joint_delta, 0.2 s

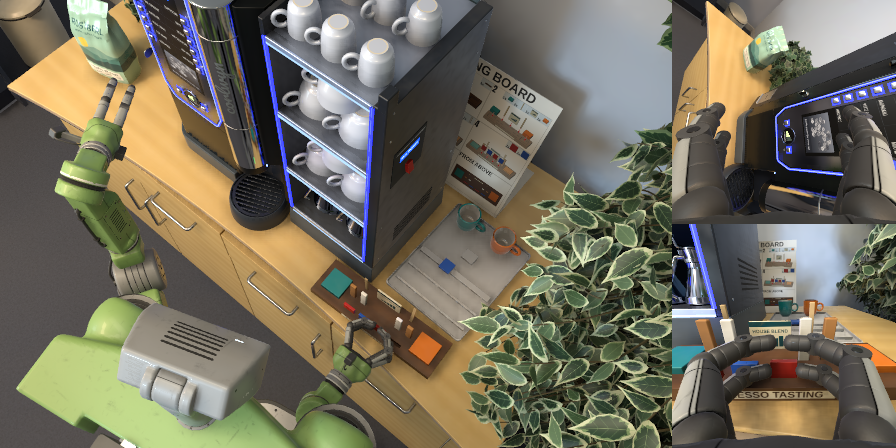R joints -49 -42 12 119 70 69 -18, 419 -134 53, 99 -17 1, -17 -99 0, 6, tips 19 -14 128, 18 8 127, -18 20 130, -18 -21 130. L joints 49 15 74 88 134 148 -91, 443 524 441, 74 50 -44, 60 -20 78, 126, tips 18 74 147, 18 -74 147, -18 -74 147, -18 74 147. Torso joints 645. Base. Camera -19 -275 1493, 39 23 -89, 47 -88 -2

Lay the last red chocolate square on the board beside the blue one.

R498502499498497503500495t500503499i500496498m500489495r500511495 L500500499500500500500500 B500500500
